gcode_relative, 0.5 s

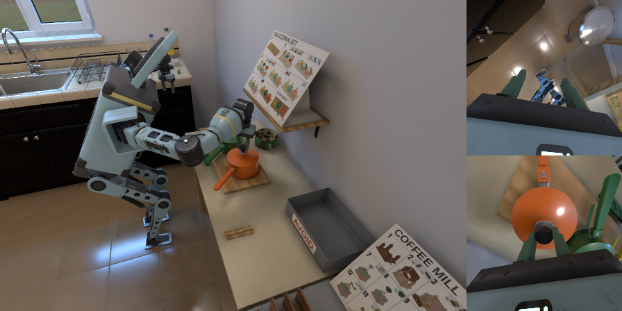R 566 -364 920, 1 0 -100, -78 63 -1, 32. L 299 424 935, -1 0 -100, 66 -75 -1, 70. Base. Camera 230 -1246 1602, 24 75 -62, 95 -31 -1

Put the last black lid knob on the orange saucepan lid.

T1 G91 G1 X-0.4 Y0.1 Z1.8 A-0.2 B-0.5 C-0.2 S42.9
